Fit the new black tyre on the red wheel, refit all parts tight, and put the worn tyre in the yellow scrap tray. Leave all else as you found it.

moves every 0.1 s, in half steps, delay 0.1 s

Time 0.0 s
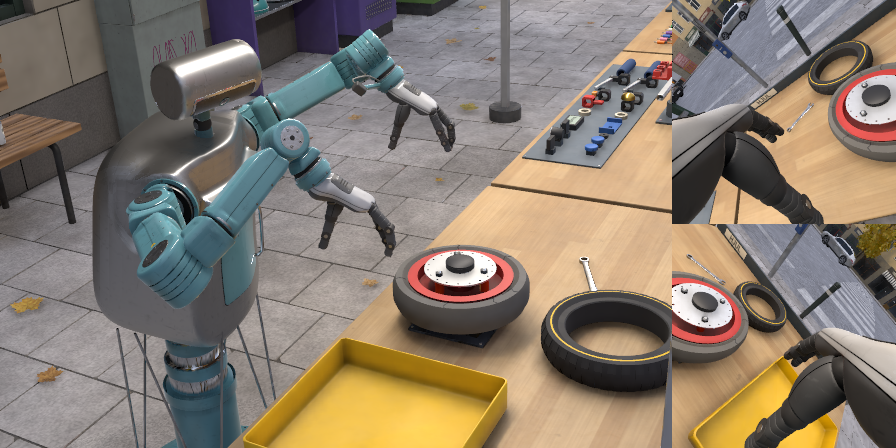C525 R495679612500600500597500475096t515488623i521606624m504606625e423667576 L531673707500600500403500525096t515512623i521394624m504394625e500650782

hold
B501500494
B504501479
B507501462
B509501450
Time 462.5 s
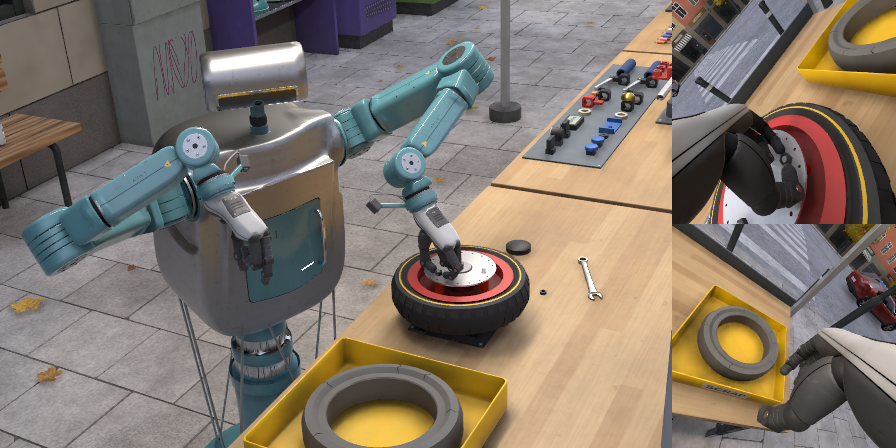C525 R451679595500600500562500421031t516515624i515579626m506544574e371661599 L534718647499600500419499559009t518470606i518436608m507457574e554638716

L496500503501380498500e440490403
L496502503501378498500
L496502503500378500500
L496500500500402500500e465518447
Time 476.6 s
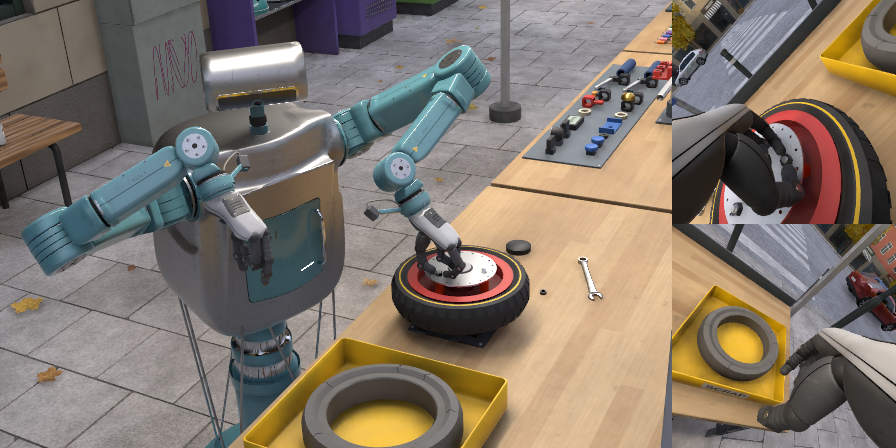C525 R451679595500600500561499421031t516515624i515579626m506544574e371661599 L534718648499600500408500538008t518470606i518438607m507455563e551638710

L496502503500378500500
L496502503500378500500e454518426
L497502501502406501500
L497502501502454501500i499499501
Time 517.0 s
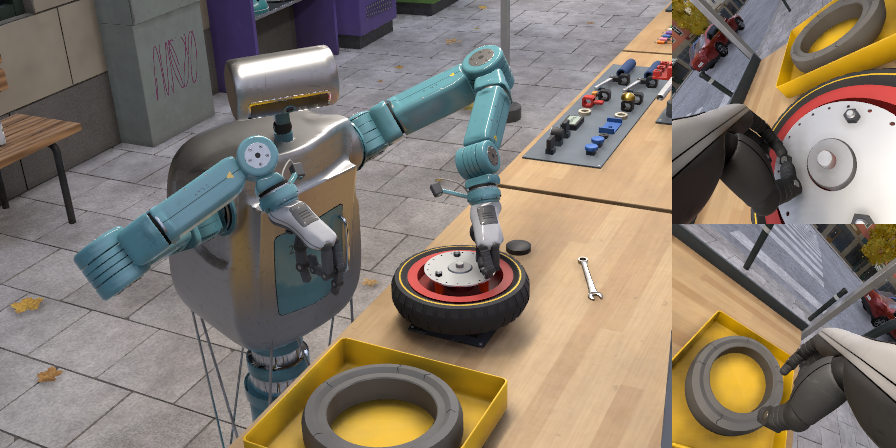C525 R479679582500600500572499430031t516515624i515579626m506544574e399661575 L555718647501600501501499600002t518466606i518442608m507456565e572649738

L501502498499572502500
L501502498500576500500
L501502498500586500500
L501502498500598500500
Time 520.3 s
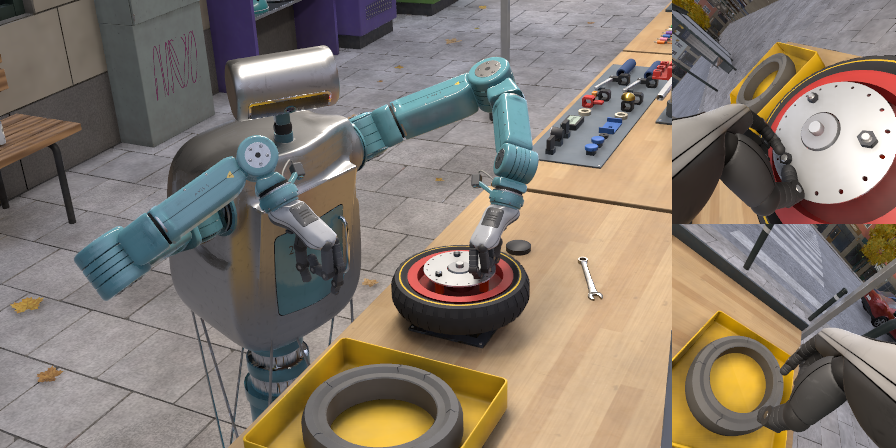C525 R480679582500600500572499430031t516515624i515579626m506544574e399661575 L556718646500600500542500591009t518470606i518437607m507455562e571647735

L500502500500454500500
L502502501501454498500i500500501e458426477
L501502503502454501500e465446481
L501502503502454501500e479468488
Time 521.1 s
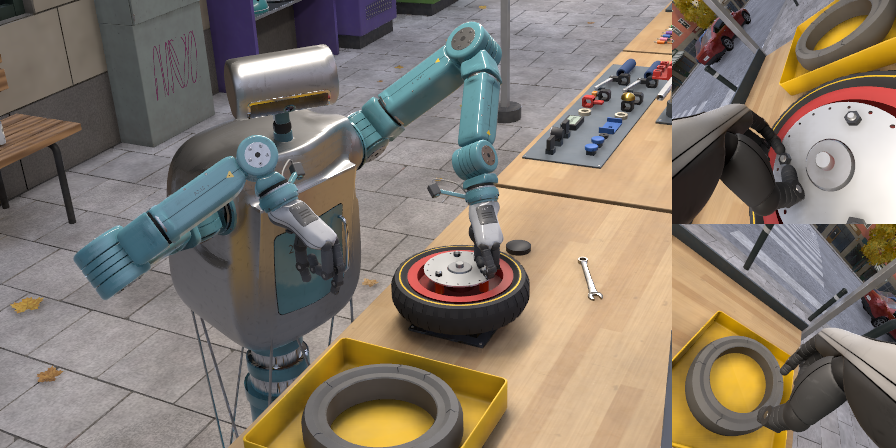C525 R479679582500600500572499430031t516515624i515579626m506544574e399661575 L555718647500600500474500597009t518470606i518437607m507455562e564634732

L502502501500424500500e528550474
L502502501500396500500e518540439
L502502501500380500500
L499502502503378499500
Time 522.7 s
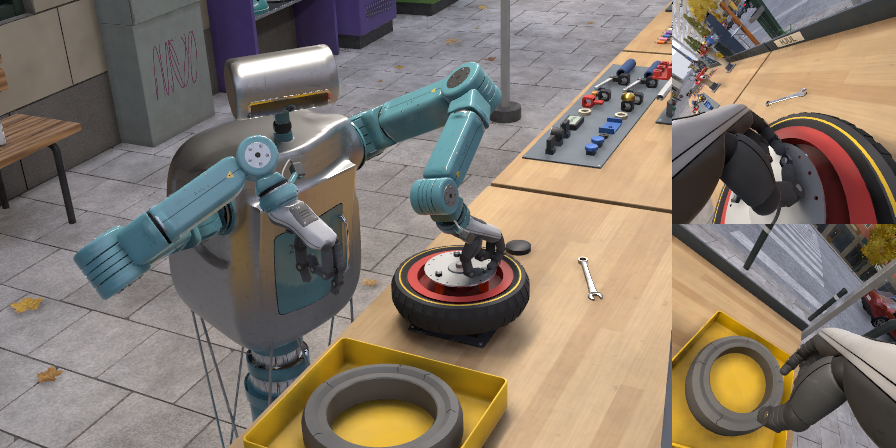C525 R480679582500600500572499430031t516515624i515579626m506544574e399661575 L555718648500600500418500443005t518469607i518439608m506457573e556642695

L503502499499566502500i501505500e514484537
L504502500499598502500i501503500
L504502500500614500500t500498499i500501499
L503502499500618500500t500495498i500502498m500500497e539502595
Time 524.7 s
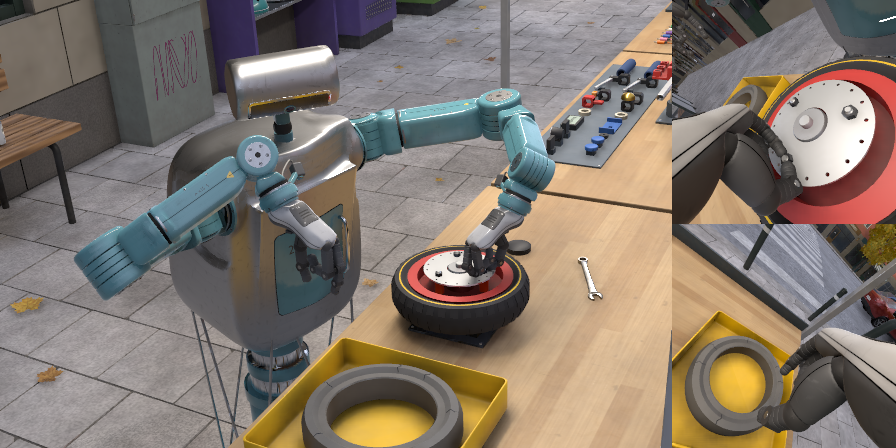C525 R480679582500600500572499430031t516515624i515579626m506544574e399661575 L555718646500600500593500537003t518466606i518442608m506455563e575668719

L498502504500618500500e470508392
L499502502501618498500
L499502502501618498500e458490411
L499502502501618498500e455468425
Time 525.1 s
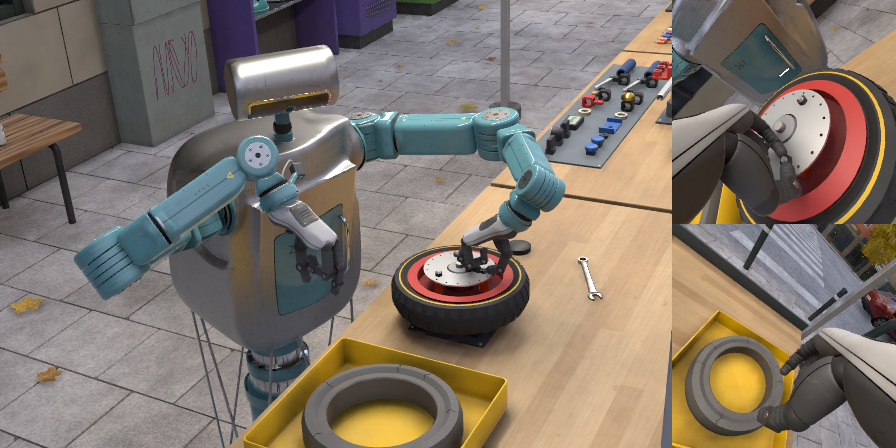C525 R479679582500600500572499430031t516515624i515579626m506544574e399661575 L554718646499600499588500453002t517466606i518442608m506455562e567669698

L501502503501606498500e458450445
L501502503499564497500
L502502501
L503502499500504500500
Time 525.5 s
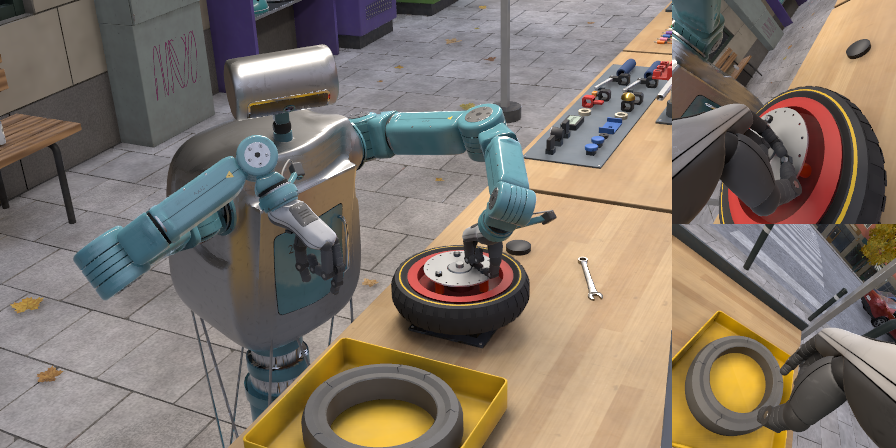C525 R479679582500600500572499430031t516515624i515579626m506544574e399661575 L554718647499600500546500411003t517467606i519443608m506455562e562662691

L503502499
hold
Lt500499499i500503499
Li500501500
Lt500501500i500499500
Lt500502500i500498500
Lt500503500i500498500
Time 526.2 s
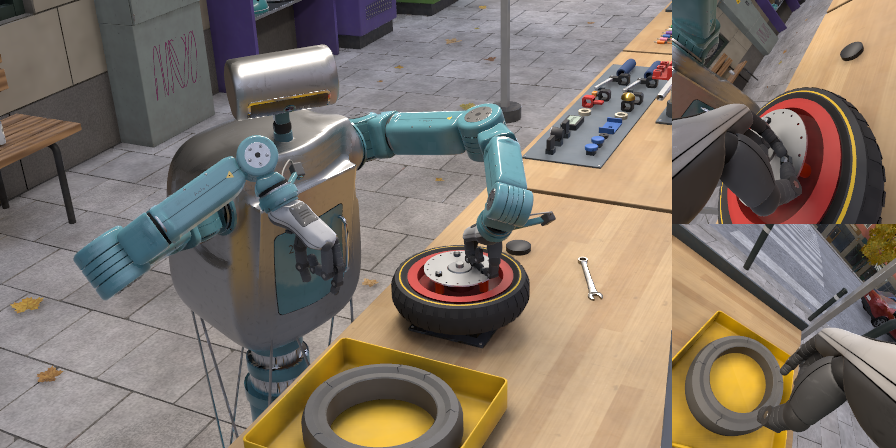C525 R479679582500600500572499430031t516515624i515579626m506544574e399661575 L554718647499600500545501411004t517467606i518441608m506455562e562662691

Lt500503500i500497500
Lt500503500i500496500
Li499496500
Li499496500
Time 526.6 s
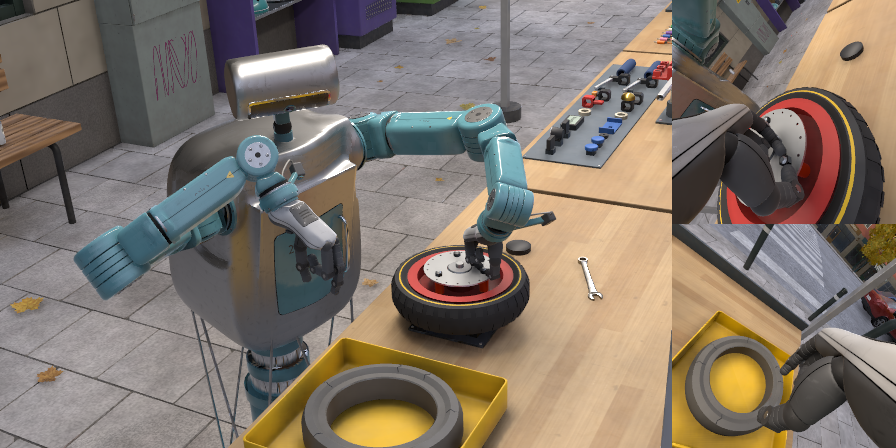C525 R480679582500600500572499430031t516515624i515579626m506544574e399661575 L554718647500600500545500411009t517471606i518438607m506455562e562662691

Li499497501
hold
hold
L500492500i500499501
L500482500500496500500
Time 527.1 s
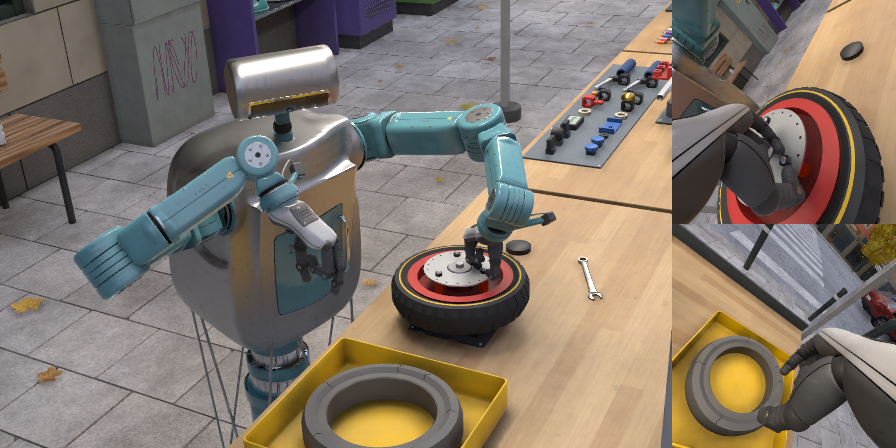C525 R480679582500600500572499430031t516515624i515579626m506544574e399661575 L554718647499600500545500411011t517471606i518436607m506455562e562662691

L500474500500482500500m500501503
L500472500500468500500m500501507e503482511
L500470500500456500500m500501509
L501470498500450500500
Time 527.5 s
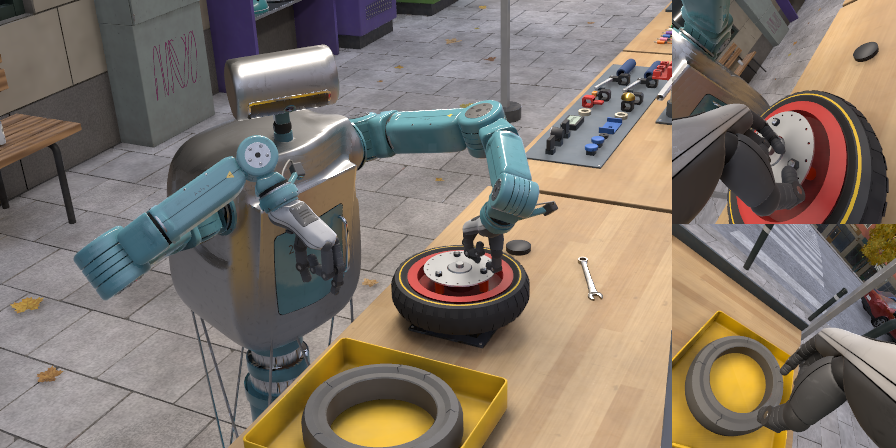C525 R480679582500600500572499430031t516515624i515579626m506544574e399661575 L554713647500600500559500419010t517471606i518435608m506457567e563659694

L501476498500458500500m500500505
L501484498500472500500
L500492500500486500500
Lt500499500
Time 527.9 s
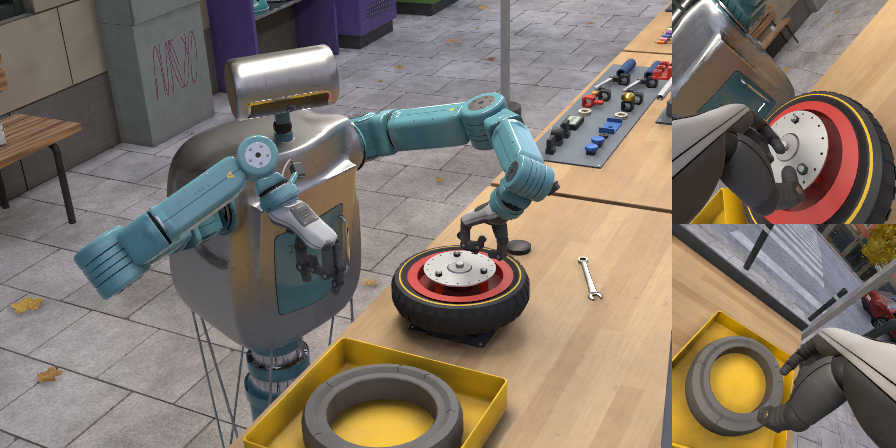C525 R480679582500600500572499430031t516515624i515579626m506544574e399661575 L554708646500600500578500438010t517471606i518435608m506457573e564658697

hold
hold
L497490505t499505500i499495499
L491478511
L486460522t500504500e505474521
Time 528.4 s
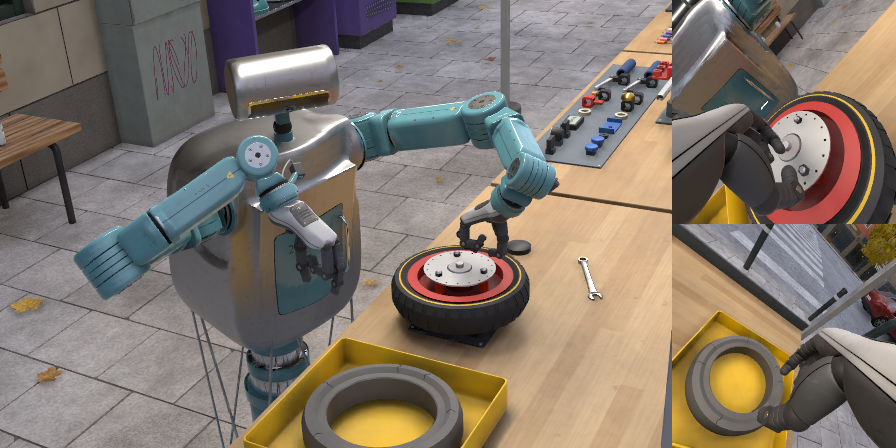C525 R480679582500600500572500430031t516515624i515579626m506544574e399661575 L554707647500600500579500439013t517473606i517433608m506457574e565657698

L482450529i500499500e504464530
L485454526
L490470518
L496486507
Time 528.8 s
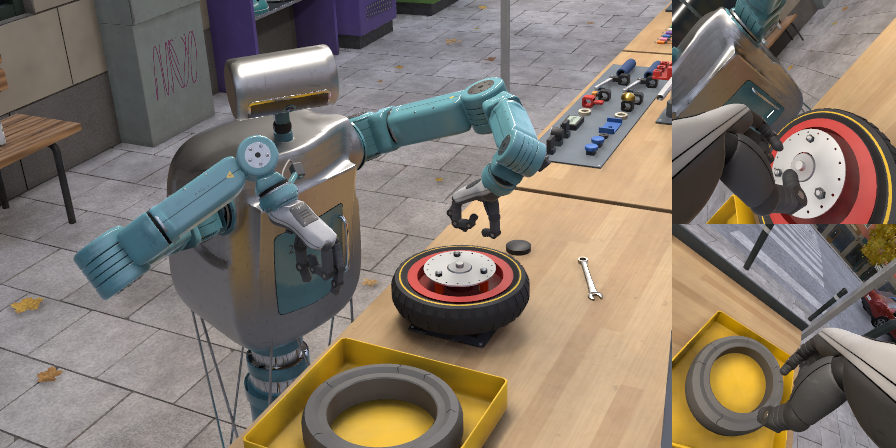C525 R479679582500600500572499430031t516515624i515579626m506544574e399661575 L551697652500600500579500439017t517475606i517430607m506457574e566651704

hold
L500498500
hold
B499500501
B498495509
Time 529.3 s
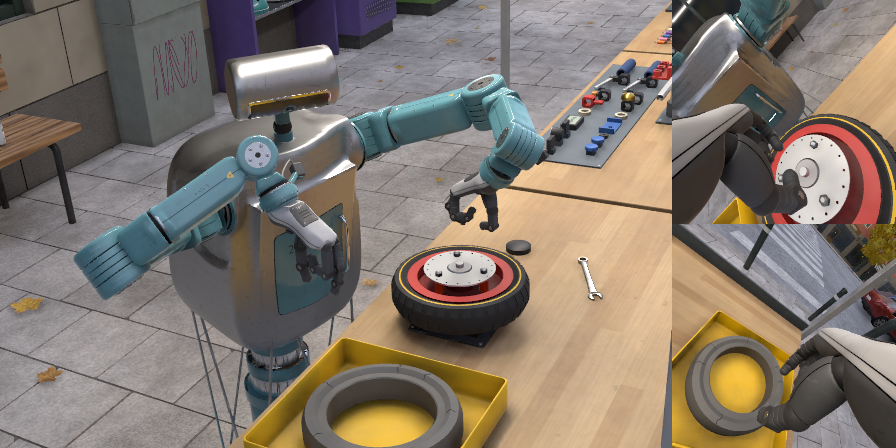C525 R480679582500600500572499430031t516515624i515579626m506544574e399661575 L550696653500600500579500439017t517475606i517430607m506457574e566651704

B496487524
B493478541
B490470555
B489465563
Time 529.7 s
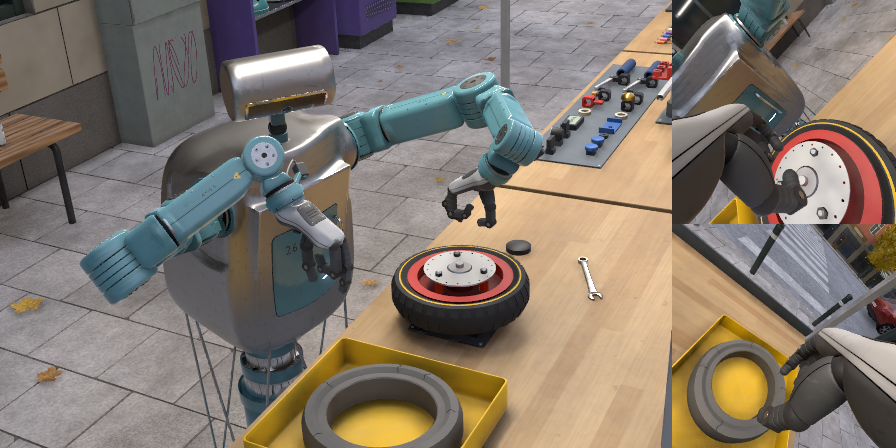C525 R484679583500600500578500437031t516515624i515579626m506544574e406661567 L549696659500600500584500446017t517475606i517430607m506457574e557651713

B489464565
B489466563
B491470556
B493477544
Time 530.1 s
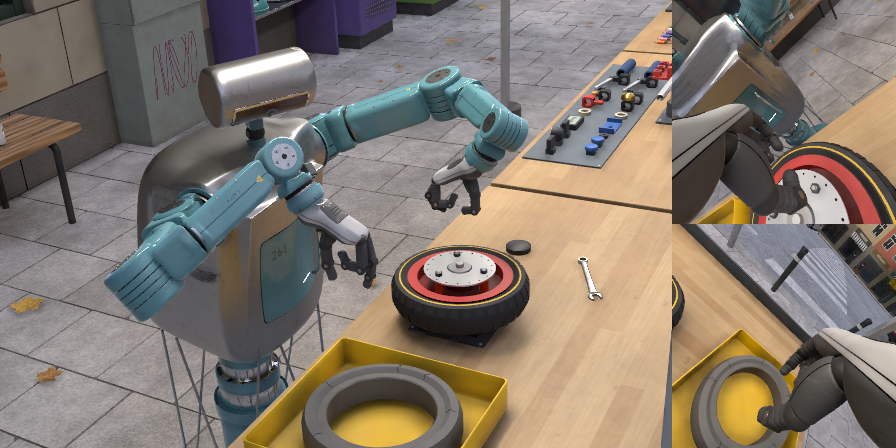C525 R494679585500600500589500454031t516515624i515579626m506544574e420661554 L542696672500600500593500463017t517475606i517430607m506457574e540651727

B495485528
B498494512
hold
hold
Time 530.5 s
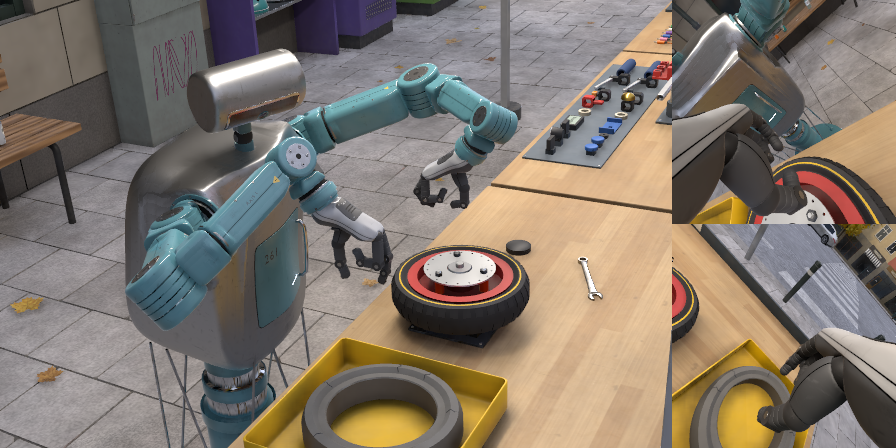C525 R497679586500600500592499460031t516515624i515579626m506544574e425661551 L539696677500600500596500470017t517475606i517430607m506457574e535651730

hold
L498500499
hold
hold
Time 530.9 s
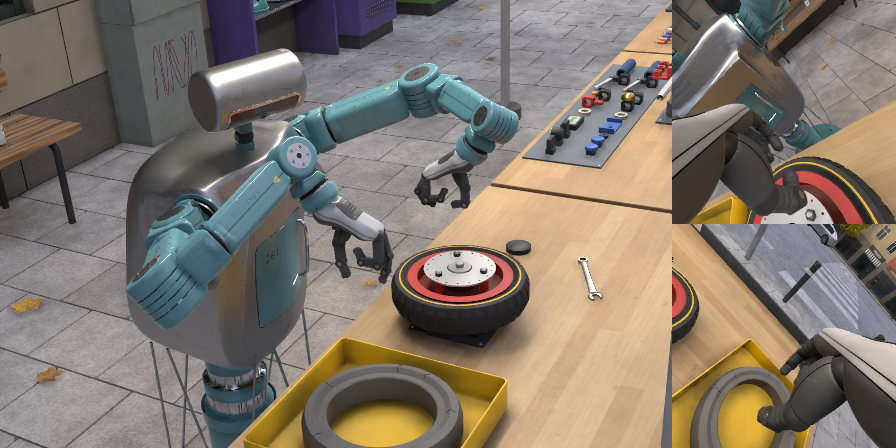C525 R497679586501600500592499460031t516515624i515579626m506544574e425661551 L539696677500600500595500470017t517475606i517430607m506457574e535651730

L508504502500490500500
L519508506500476500500
L536516513500456500500
L550522516500440500500e505514541
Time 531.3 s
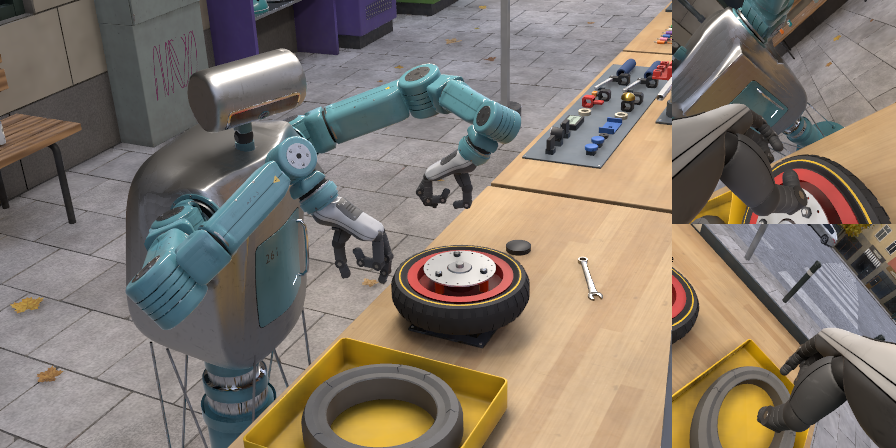C525 R497679586501600500592499460031t516515624i515579626m506544574e425661551 L542698678500600500598500482017t517475606i517430607m506457574e536653733

L557526520500428500500e503510548
L560526519500424500500
L562526520498424499500
L564528521498422499500
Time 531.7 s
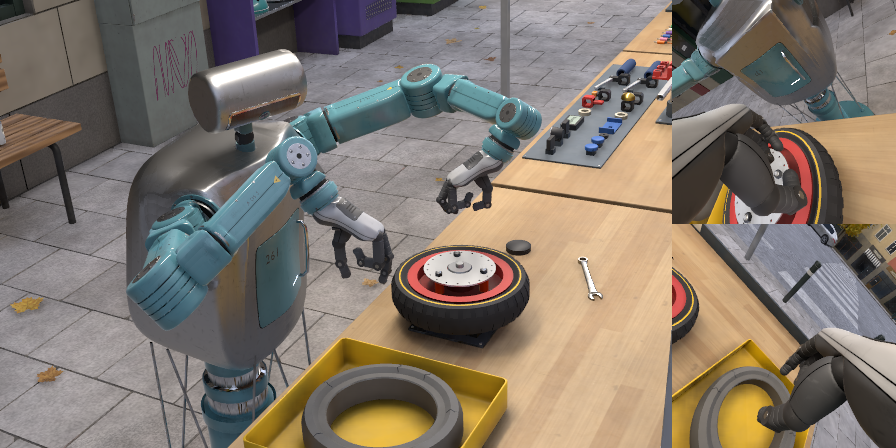C525 R497679586501600500592499460031t516515624i515579626m506544574e425661551 L554703682499600500594501534017t517475606i517430607m506457574e537656744

L562528520500422500500
L560528519500424500500
L562528520501424498500
L562528520501422498500
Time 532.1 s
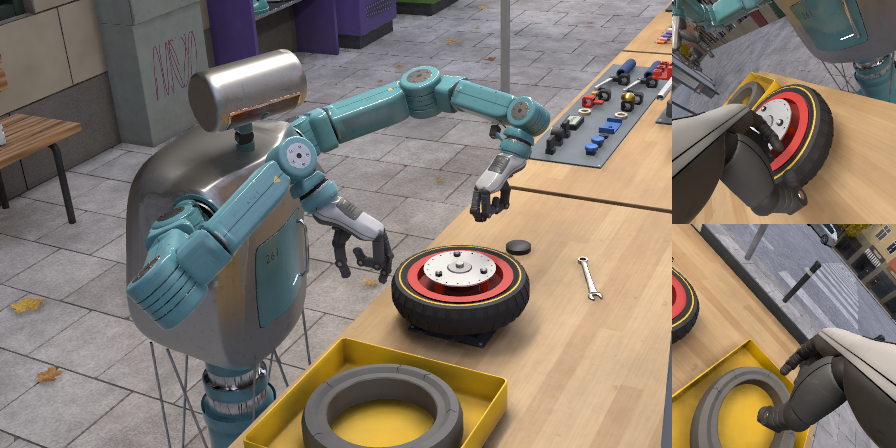C525 R497679586501600500592499460031t516515624i515579626m506544574e425661551 L567709686499600500560500580017t517475606i517430607m506457574e536660754

L562528520500422500500
L562528520498424499500e486498538
L562526520499424497500
L562526520501422498500
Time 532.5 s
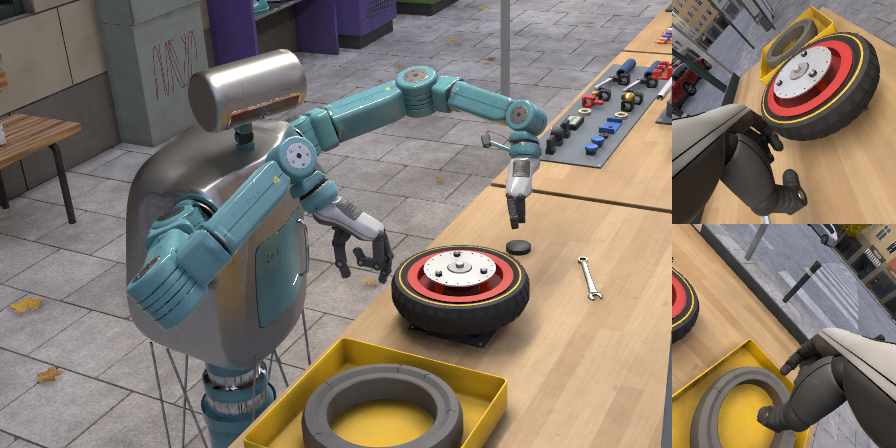C525 R498679586501600500592499460031t516515624i515579626m506544574e424660551 L581715690500600500507500600017t517475606i517430607m506457574e533660762

L560528519500422500500
L562528520500422500500
Re498500499 L562526520501424498500e499502502
L560526519501424498500e507512492
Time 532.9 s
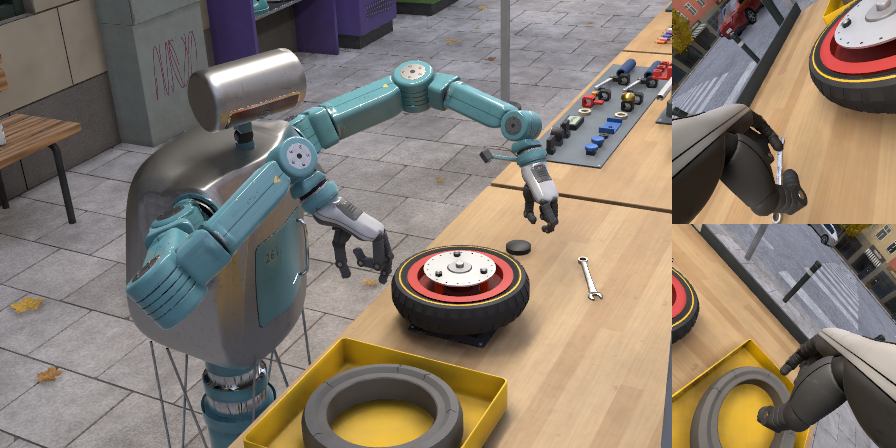C525 R497679586500600500592499460031t516515624i515579626m506544574e424660551 L594721695499600500451499587017t517475606i517430607m506457574e533660764

L560528519501422498500e510510482
L561526518501422498500e514512471
L563528519501422498500e517518461
L560530519501424498500e518516451
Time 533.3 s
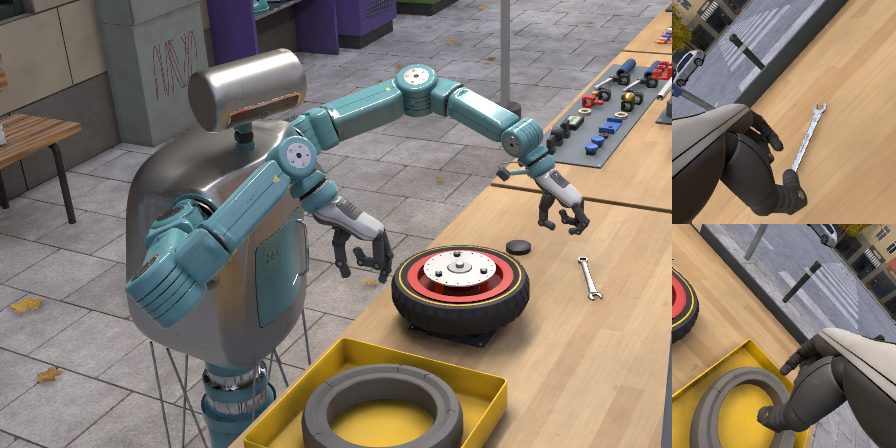C525 R497679586501600500592499460031t516515624i515579626m506544574e424660551 L607727699499600500412499548017t517475606i517430607m506457574e535663758

L549536515501438498500
L535542510501456498500
L519542506501476498500
L506536501
